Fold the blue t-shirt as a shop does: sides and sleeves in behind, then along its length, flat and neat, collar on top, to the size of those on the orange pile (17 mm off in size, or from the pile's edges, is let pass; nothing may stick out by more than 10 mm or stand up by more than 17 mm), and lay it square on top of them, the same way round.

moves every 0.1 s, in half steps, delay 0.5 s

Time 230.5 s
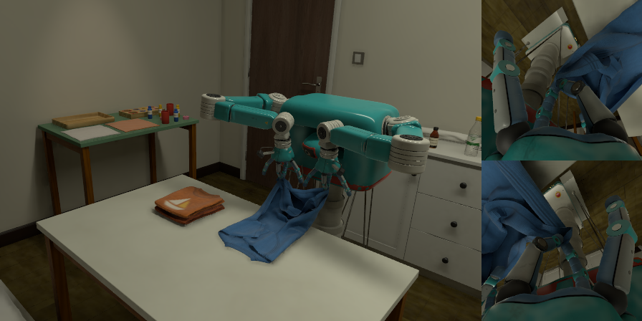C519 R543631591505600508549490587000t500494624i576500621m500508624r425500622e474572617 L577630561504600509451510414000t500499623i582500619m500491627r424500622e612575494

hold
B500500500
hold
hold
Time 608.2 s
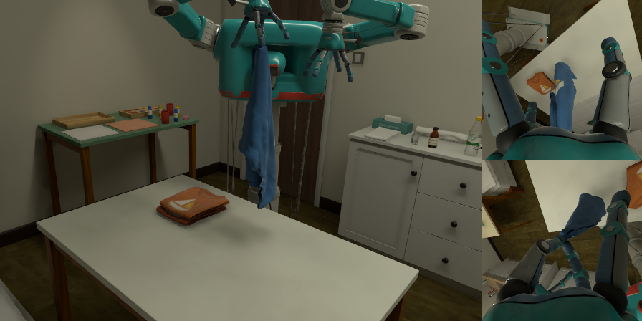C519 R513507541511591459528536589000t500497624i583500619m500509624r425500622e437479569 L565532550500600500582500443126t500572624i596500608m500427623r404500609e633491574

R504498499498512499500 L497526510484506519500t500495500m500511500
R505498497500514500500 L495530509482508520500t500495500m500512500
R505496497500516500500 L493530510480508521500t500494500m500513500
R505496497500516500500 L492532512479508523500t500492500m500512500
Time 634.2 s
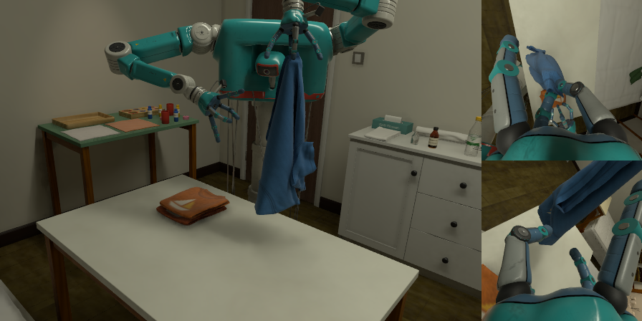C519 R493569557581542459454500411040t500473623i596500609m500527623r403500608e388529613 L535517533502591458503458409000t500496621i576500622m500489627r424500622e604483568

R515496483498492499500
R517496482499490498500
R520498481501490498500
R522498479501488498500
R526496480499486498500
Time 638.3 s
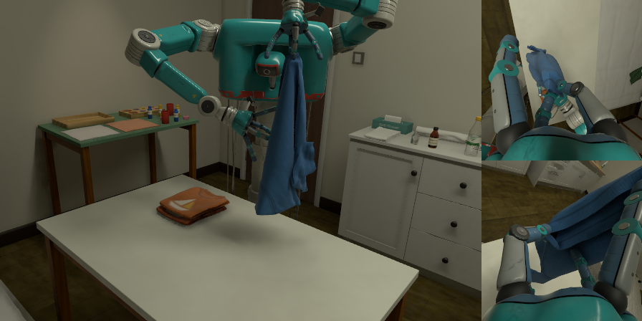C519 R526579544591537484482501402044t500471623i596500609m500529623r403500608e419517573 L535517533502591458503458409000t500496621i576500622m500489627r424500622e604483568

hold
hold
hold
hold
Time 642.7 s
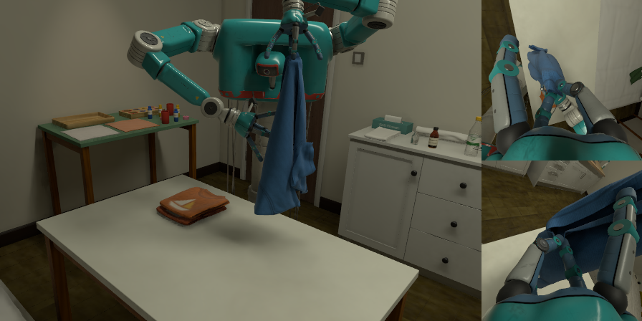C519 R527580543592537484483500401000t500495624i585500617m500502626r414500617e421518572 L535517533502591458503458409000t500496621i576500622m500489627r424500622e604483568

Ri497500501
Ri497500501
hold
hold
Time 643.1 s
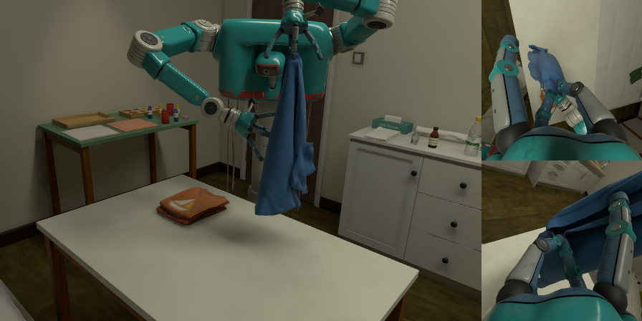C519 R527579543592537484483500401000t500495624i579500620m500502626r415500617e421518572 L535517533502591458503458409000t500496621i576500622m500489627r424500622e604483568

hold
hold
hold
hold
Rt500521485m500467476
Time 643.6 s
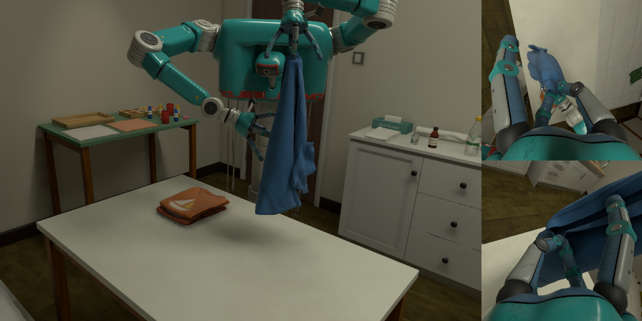C519 R527579543592537484483500401000t500495624i576500621m500502626r415500617e421518572 L535517533502591458503458409000t500496621i576500622m500489627r424500622e604483568

Rt500507493i507500496m500484489r496500497
Rt500487498i514500492m500508496r495500496
Rt500477500i517500490m500526497r490500492
Rt500477500i515500490m500530497r491500493
Rt500484500
Rt500494500m500512500
Rt500499500m500503500
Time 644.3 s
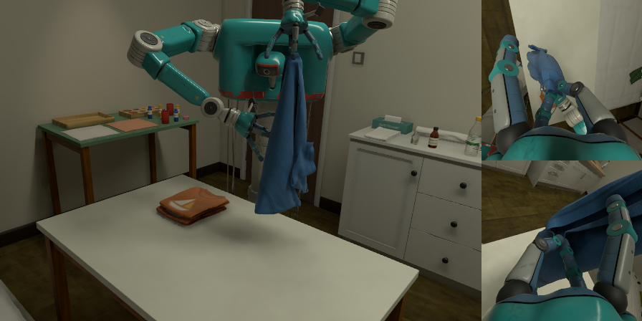C519 R527579543591537484483500401000t500494623i579500620m500502626r414500616e421518572 L535517533502591458503458409000t500496621i576500622m500489627r424500622e604483568

Rm500501500
R501496504t500506498m500492498
Rt500511496i497500503m500485495r503500503
R501498504t500512496i494500505m500483494r506500505
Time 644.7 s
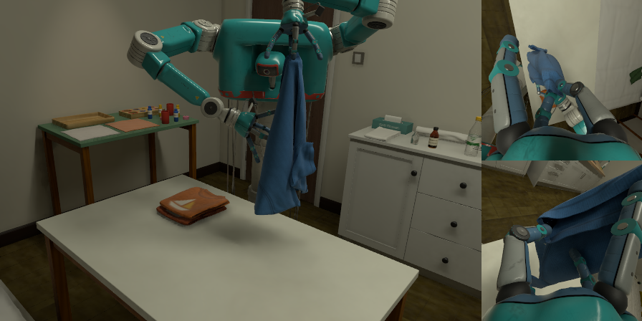C519 R527580543591537484483500401043t500471623i595500610m500528622r404500609e421518572 L535517533502591458503458409000t500496621i576500622m500489627r424500622e604483568

R500498506t500507498i494500505m500490497r507500506
Rt500501501i494500504m500498501
R500496506t500498502i495500504m500503503r505500504
R502496507t500498502i496500503m500504503r503500502
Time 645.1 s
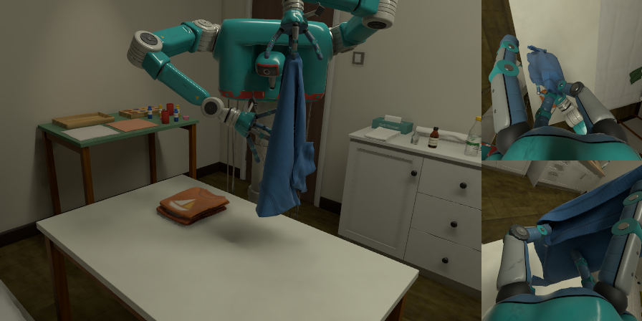C519 R528579544592537484483500401040t500473622i596500609m500526622r404500609e421519572 L535517533502591458503458409000t500496621i576500622m500489627r424500622e604483568

R502498507i497500502m500504502r500500499
R500498506t500499501i501500499r497500498
R500496506i503500497m500502501r495500496
R500496506t500499501i503500497m500502501r494500495
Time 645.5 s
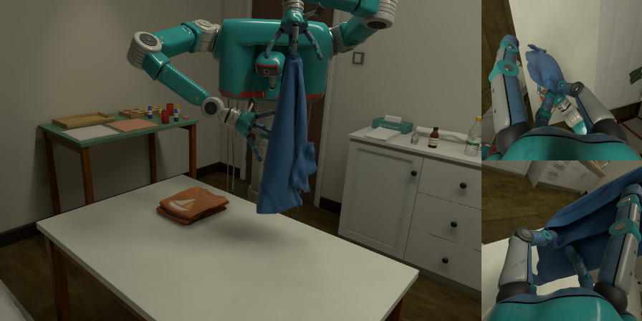C519 R528579544591537484483500401020t500481620i589500615m500515619r411500615e420519572 L535517533502591458503458409000t500496621i576500622m500489627r424500622e604483568

R500498506i503500498m500502501r494500496
R500498506i503500498
Ri504500498r495500496
Ri503500498
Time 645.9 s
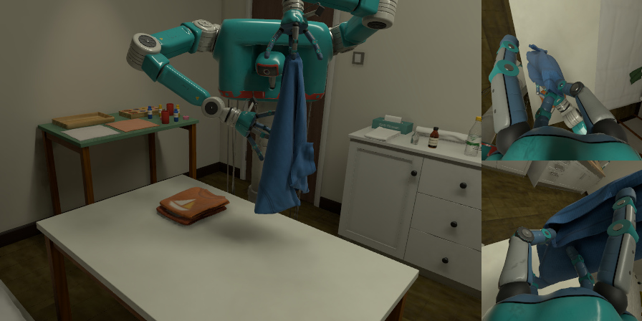C519 R528579545592537484483500401025t500480622i586500617m500519621r414500617e420520573 L535517533502591458503458409000t500496621i576500622m500489627r424500622e604483568

hold
Ri501500499r498500499
Ri502500498
hold
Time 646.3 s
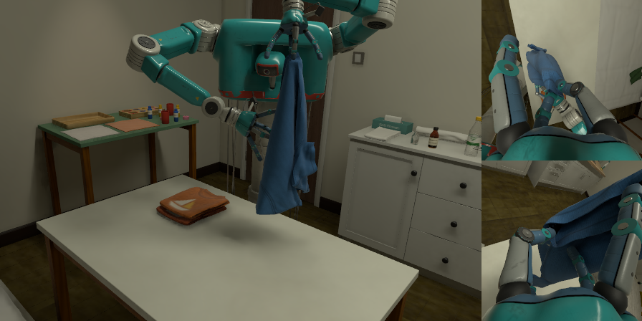C519 R528579546591537484483500401028t500479623i591500613m500521622r409500613e419521574 L535517533502591458503458409000t500496621i576500622m500489627r424500622e604483568

hold
hold
hold
Rr498500498
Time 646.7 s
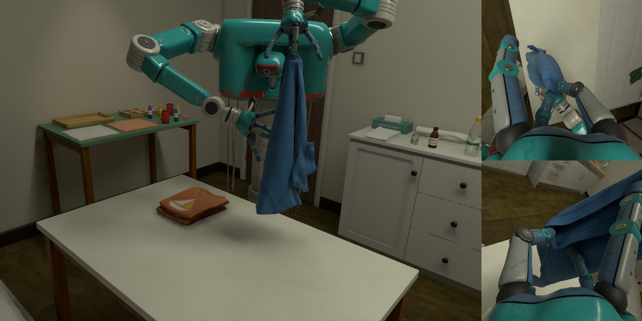C519 R528579546591537484483500401028t500479623i593500611m500521622r406500610e419522574 L535517533502591458503458409000t500496621i576500622m500489627r424500622e604483568

hold
hold
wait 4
R499496504500504500500t500499500m500501500r497500497
R496494505500506500500t500497501m500504501
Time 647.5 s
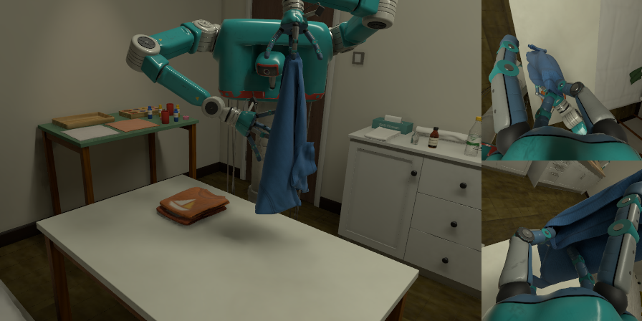C519 R528579546591537484483500401028t500479623i592500612m500521622r407500612e419521574 L535517533502591458503458409000t500496621i576500622m500489627r424500622e604483568

R493494504500506500500t500493501m500508501r498500498
R493492504500506500500t500492500m500509500
R492494506500508500500t500493500m500507500r498500498
R490494506498508499500r498500498
R488492505498508499500r498500498
R488490505500510500500
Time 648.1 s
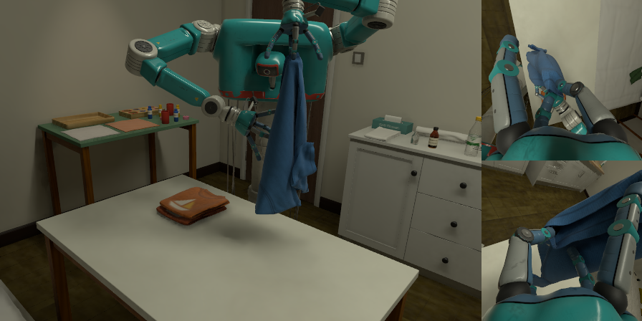C519 R527579546591537482480500402032t500477623i592500612m500522623r407500612e417525576 L535517533502591458503458409000t500496621i576500622m500489627r424500622e604483568

R490492506500510500500
R490492506500510500500
R488490505500510500500
R488490505498510499500i503500497
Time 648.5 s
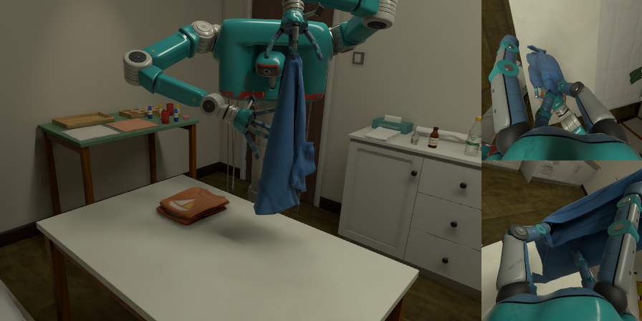C519 R525578547590537477475500403047t500469623i592500612m500530623r409500613e412534583 L535517533502591458503458409000t500496621i576500622m500489627r424500622e604483568

R489492503498510499500
R491492504500510500500
R493492504500508500500i505500495
R492494506500508500500
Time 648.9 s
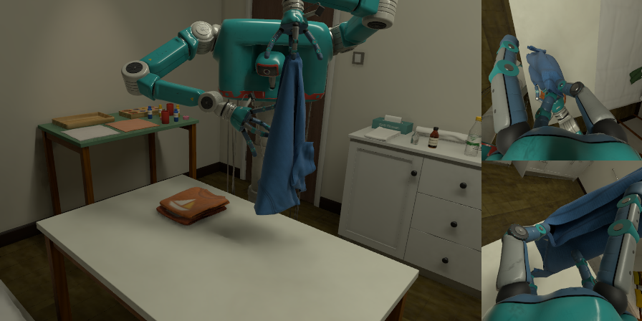C519 R522577547588538470467501406048t500469623i592500612m500530623r410500614e409544591 L535517533502591458503458409000t500496621i576500622m500489627r424500622e604483568

R493494504500506500500
R493494502500504500500i503500497
Ri503500497
R499498502500502500500
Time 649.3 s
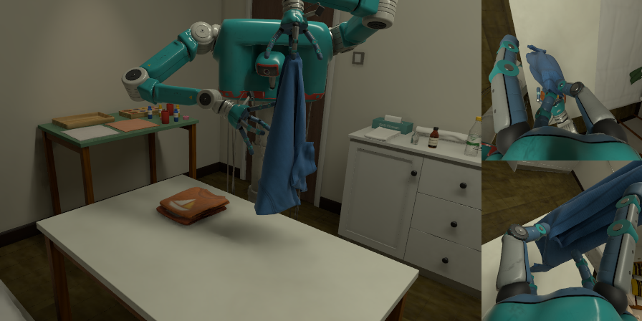C519 R519575548585538463460500408048t500469623i592500612m500530623r410500614e408550597 L535517533502591458503458409000t500496621i576500622m500489627r424500622e604483568

R499498502
hold
hold
hold
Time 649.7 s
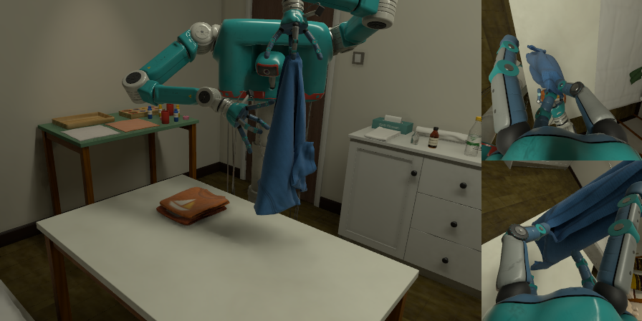C519 R518575548583538460456500410048t500469623i593500611m500530623r410500614e407553601 L535517533502591458503458409000t500496621i576500622m500489627r424500622e604483568

hold
R504498501
R508500502
R510502501
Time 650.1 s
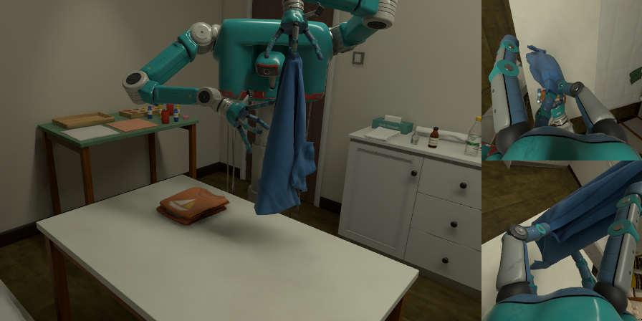C519 R518575548583538459456500410048t500469623i593500612m500530623r410500614e407554601 L535517533502591458503458409000t500496621i576500622m500489627r424500622e604483568

R512502501
R515502500
R515502500
R515504500
R515504500
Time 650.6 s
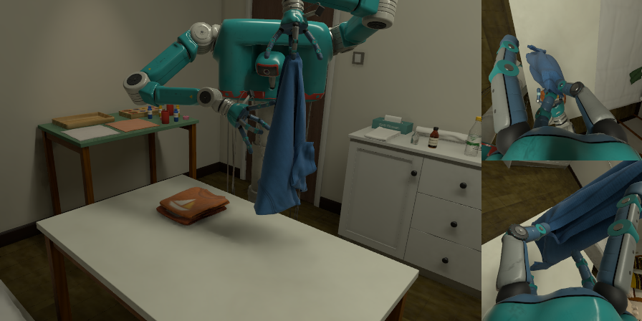C519 R519575548583538459456500410048t500469623i593500612m500530623r410500614e408554601 L535517533502591458503458409000t500496621i576500622m500489627r424500622e604483568

R515504500
R515504500
R513502499
R513502499
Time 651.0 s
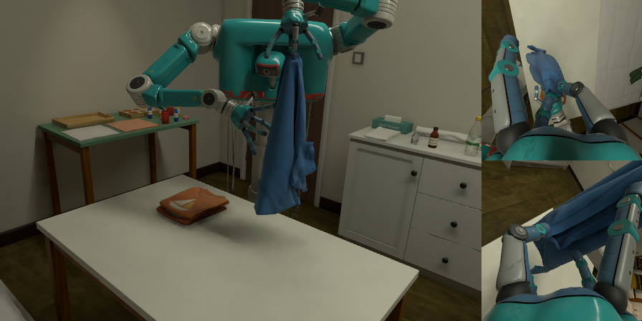C519 R522576547583538459456500410048t500469623i593500612m500530623r410500614e411557600 L535517533502591458503458409000t500496621i576500622m500489627r424500622e604483568

R510502501
R508500502
R504498501
hold
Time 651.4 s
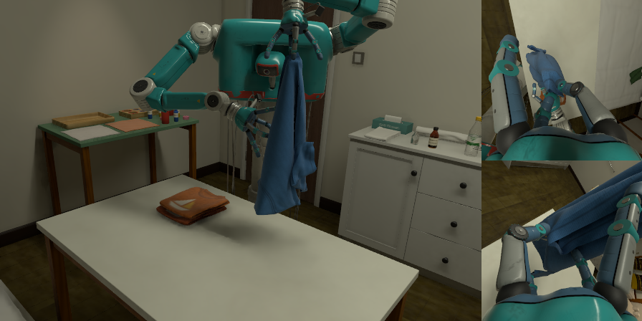C519 R525578547583538459456501410048t500469623i593500612m500530623r410500614e414559600 L535517533502591458503458409000t500496621i576500622m500489627r424500622e604483568

hold
hold
hold
hold
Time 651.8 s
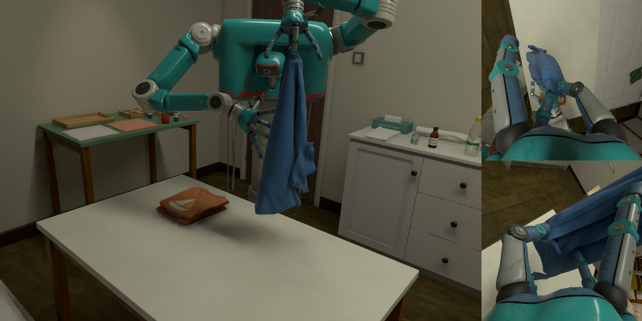C519 R527579547583538459456501410048t500469623i593500612m500530623r410500614e416561599 L535517533502591458503458409000t500496621i576500622m500489627r424500622e604483568

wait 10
R499498502497500497500
R499498502496500493500
R501498502494500490500
R501498502493500488500
R499498502493498488500
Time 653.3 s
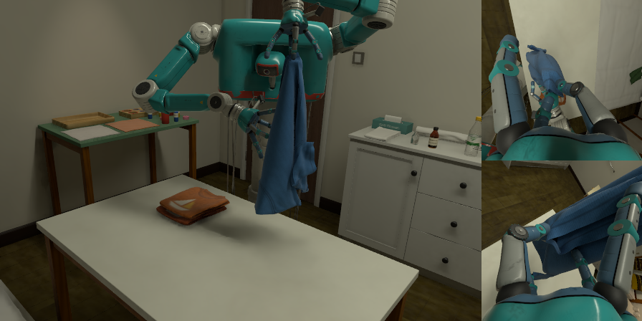C519 R527579546583538459456501410048t500469623i593500612m500530623r410500614e416561599 L535517533502591458503458409000t500496621i576500622m500489627r424500622e604483568

R501498502494498486500
R501500502494500486500
R501500504492500485500
R499498504492500485500
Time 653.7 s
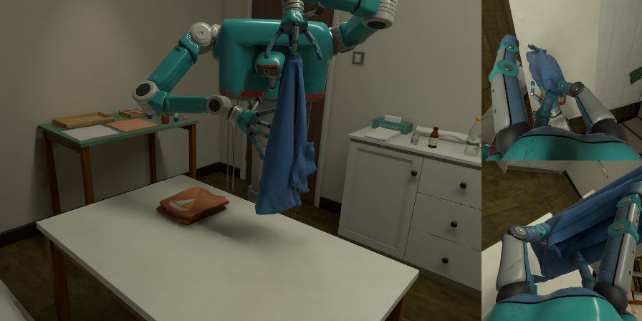C519 R527579546585533458456500410048t500469623i593500612m500530623r410500614e416562601 L535517533502591458503458409000t500496621i576500622m500489627r424500622e604483568

R499498502493500488500
R501498502494500490500
R501498502496500493500
R499498502497498495500
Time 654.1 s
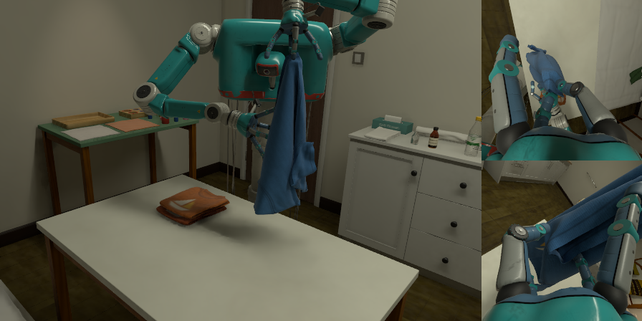C519 R527579546588520457456500410048t500469623i593500612m500530623r410500614e416564604 L535517533502591458503458409000t500496621i576500622m500489627r424500622e604483568

hold
hold
hold
hold
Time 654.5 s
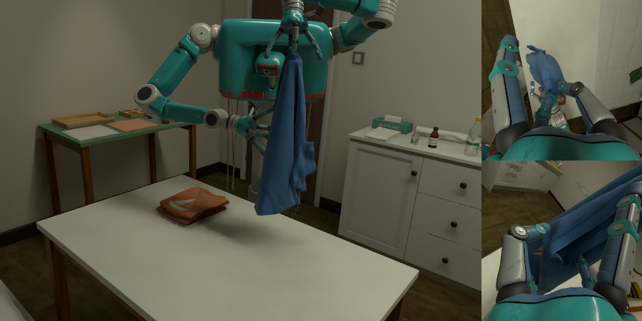C519 R527579546589510456456499410048t500469623i593500612m500530623r410500614e416565606 L535517533502591458503458409000t500496621i576500622m500489627r424500622e604483568

Rt500506500m500495500r494500495
R500498500
hold
R498496499t500506500m500495500
R498496499t500505500m500495500
Rt500505500
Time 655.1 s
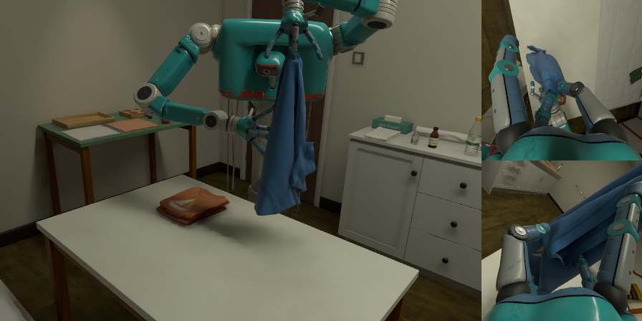C519 R527579546590508457457499410048t500469623i593500612m500530623r410500614e416565605 L535517533502591458503458409000t500496621i576500622m500489627r424500622e604483568

R500498500t500506500m500495500
R499498498t500505500m500495500
Rt500505500m500495500
Rt500506500m500495500
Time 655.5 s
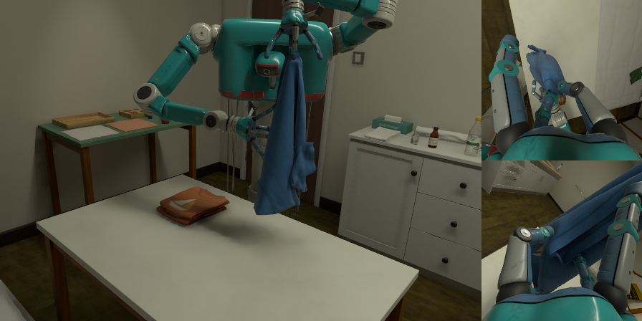C519 R527579546590509457457499410035t500477623i593500612m500525623r404500609e416565605 L535517533502591458503458409000t500496621i576500622m500489627r424500622e604483568

R500496500t500505500m500495500
R498496499t500506500m500495500
Rt500506500m500495500
Rt500506500m500495500
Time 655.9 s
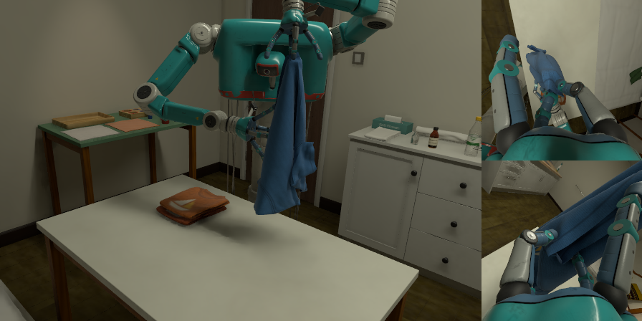C519 R527579545590509457457499410023t500483623i593500612m500519623r404500609e416564604 L535517533502591458503458409000t500496621i576500622m500489627r424500622e604483568

Rt500506500m500495500
Rt500506500m500494500
Rt500506500m500494500
Rt500506499m500493499
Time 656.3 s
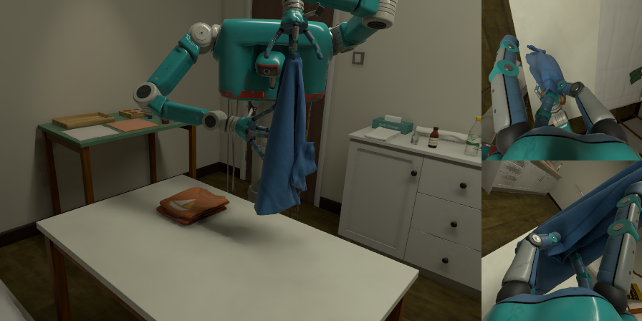C519 R527579545590509457457499410011t500490624i593500612m500514623r404500609e416564604 L535517533502591458503458409000t500496621i576500622m500489627r424500622e604483568

Rm500490500
Rm500489500
Rt500513493i502500498m500482490r501500501
Rt500521487i499500500m500472479r503500503
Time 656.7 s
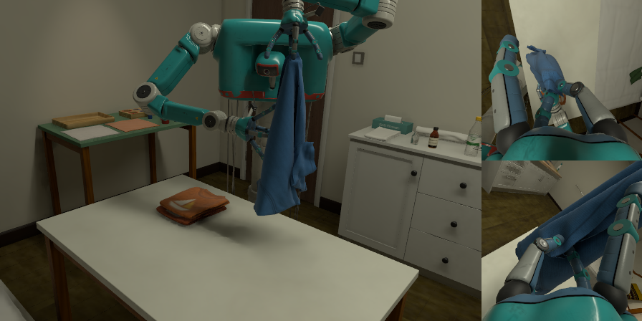C519 R527579545590509457457499410001t500496624i593500612m500511624r404500609e416564604 L535517533502591458503458409000t500496621i576500622m500489627r424500622e604483568

Rt500525482i497500502m500466470r506500505
Ri496500503m500465471r507500505
Rt500522484i497500502m500464472r506500504
Rr505500504
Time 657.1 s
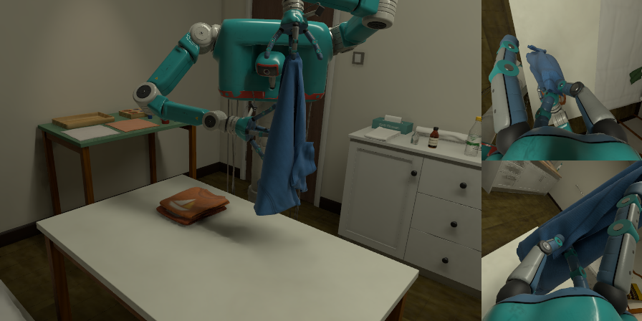C519 R527579545590509457457499410000t500496626i593500612m500509629r404500609e416564604 L535517533502591458503458409000t500496621i576500622m500489627r424500622e604483568

Ri499500500r506500504
hold
hold
Rr504500502
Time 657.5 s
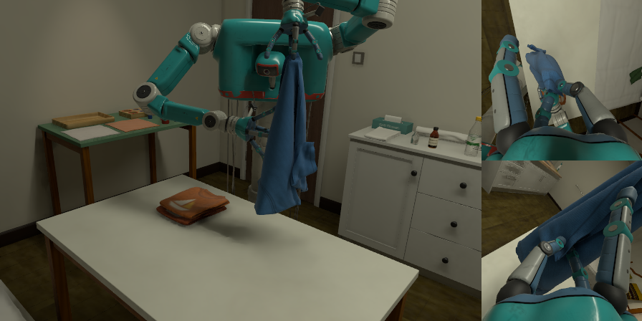C519 R527579545590509457457499410000t500499624i586500617m500512627r410500614e416564604 L535517533502591458503458409000t500496621i576500622m500489627r424500622e604483568

Rr504500502
Rr504500502
Rr504500502
Rr504500502
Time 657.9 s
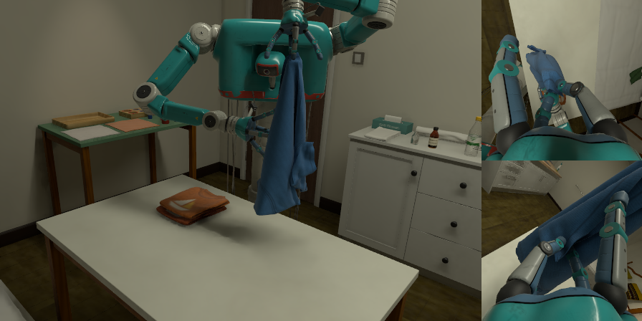C519 R527579545590509457457499410000t500499624i581500620m500512627r417500618e416564604 L535517533502591458503458409000t500496621i576500622m500489627r424500622e604483568

hold
Rr503500501
hold
hold
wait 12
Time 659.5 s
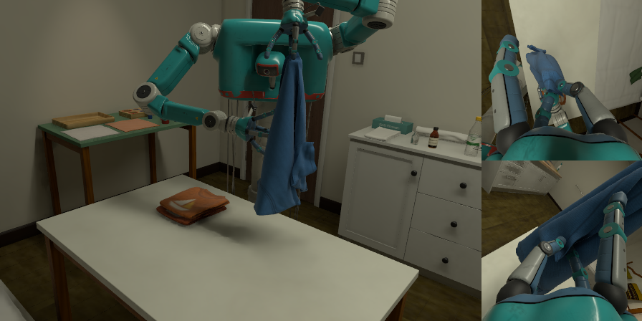C519 R527579545590509457457499410000t500499624i581500620m500512627r425500622e416564604 L535517533502591458503458409000t500496621i576500622m500489627r424500622e604483568

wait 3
R496496501501500504500 L501496502
R489494501500500508500 L506498502
R485492500499500510500 L508498502
R485490500501500513500 L508498502
R484488500501500513500 L508496502
R482490499499500512500 L508496502
R482488497498500514500 L510498503
R482486497500500516500 L510498503
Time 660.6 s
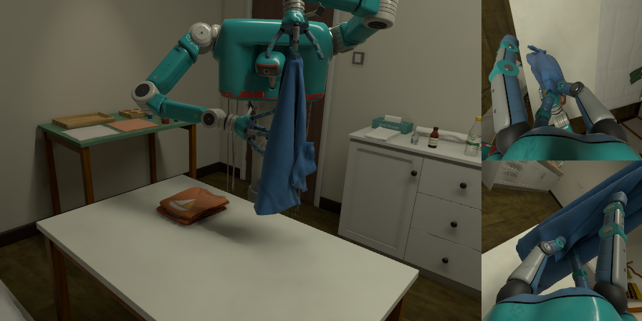C519 R525578545589512457457497410000t500499624i581500620m500512627r425500622e414563604 L536517532502591458503458409000t500496621i576500622m500489627r424500622e605483568

R482484497500498516500 L510498503
R480482498500498516500 L510498503
R478484498500500516500 L512498501
R480482497499500518500 L512496501
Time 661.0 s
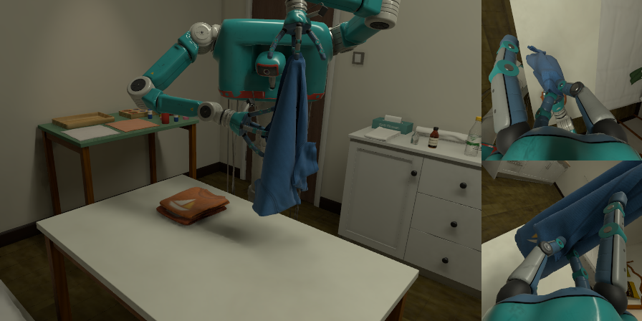C519 R521577544588521457457493410000t500499624i581500620m500512627r425500622e411558602 L538517532502591458503458409000t500496621i576500622m500489627r424500622e606483568

R480478497500500521500 L512498503
R480476497500498521500 L514498502
R478476496501498519500e487444478 L514498502
R479474494498500520500e489444478 L512498501
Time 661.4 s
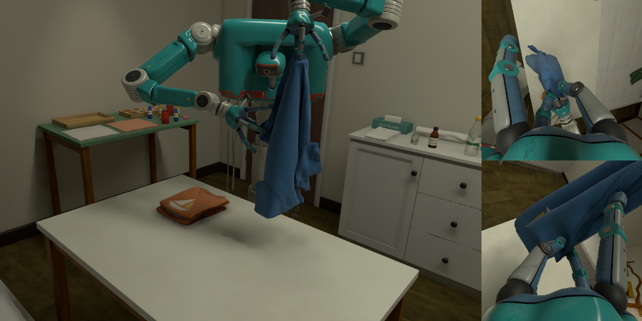C519 R517574543585532457459487410000t500499624i581500620m500512627r425500622e407551599 L540517532502591458503458409000t500496621i576500622m500489627r424500622e608484568

R481472495498500520500 L512498503
R481470495500500521500 L513498504
R483468495500498523500 L516498502
R483466493500498523500 L514498502
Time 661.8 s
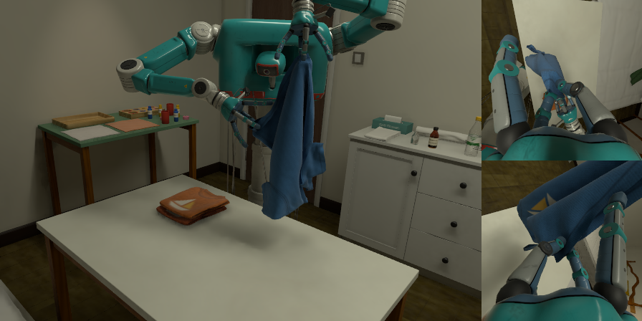C519 R512570542579544458462481409000t500499624i581500620m500512627r425500622e404542595 L543517532502591458503458409000t500496621i576500622m500489627r424500622e611484569

R485464494500500523500 L514498502
R485464494500500523500 L514498502
R487464494498498522500 L514496502
R488464492498498522500 L514496502
